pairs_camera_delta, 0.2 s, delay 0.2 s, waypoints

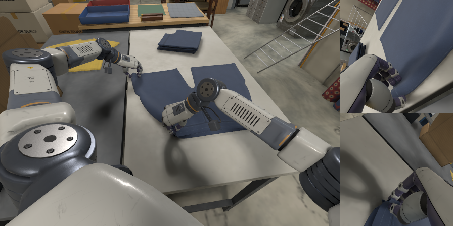R 7 67 589, -8 56 83, -98 10 -17, 0, tips 15 35 123, 22 47 125, 3 46 125, -13 46 122, -27 49 109. L -197 -210 858, 0 39 92, -98 18 -8, 29, tips 14 -24 125, 21 -68 126, 4 -67 126, -12 -69 121, -28 -70 109. Base. Head 41 49. Camera 521, 0 -66 -75

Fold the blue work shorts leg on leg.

R: position x=-1 y=+0 z=+2 rotation rx=-0.2 ry=-0.3 rz=+0.3 thumb thumb_x=+3 thumb_y=+28 thumb_z=-13 index index_x=-4 index_y=-17 index_z=-9 middle middle_x=+3 middle_y=-8 middle_z=-5 little little_x=-1 little_y=+0 little_z=+0 | L: position x=+0 y=+3 z=+4 rotation rx=-0.3 ry=+0.0 rz=-0.2 grip=-10 thumb thumb_x=+1 thumb_y=-5 thumb_z=+0 index index_x=+0 index_y=+7 index_z=+0 middle middle_x=+0 middle_y=+6 middle_z=+0 ring ring_x=+0 ring_y=+4 ring_z=+0 little little_x=+0 little_y=+5 little_z=+0 | base forward=+0 left=+0 turn_left=+0.0 | head pan=-0.2 tilt=+0.0
